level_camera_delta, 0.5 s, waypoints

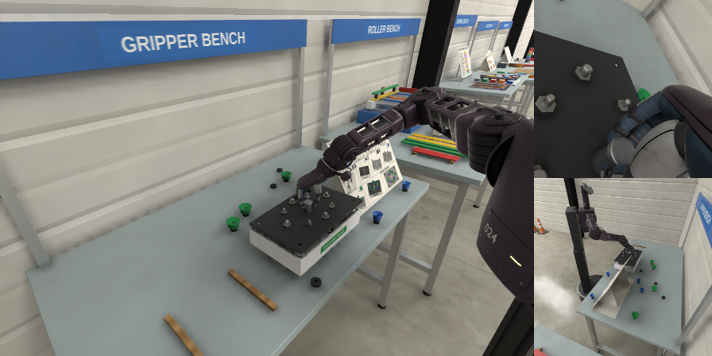R 112 485 729, 0 100 0, -100 0 2, 15, tips 13 23 104, 20 50 105, 4 50 105, -9 36 47, -17 32 46. Base. Camera 635, -1 47 88, 100 3 0

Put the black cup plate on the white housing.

R500500498500501500485t501515496i498491497m500492496r501499500l501500500 B500500500
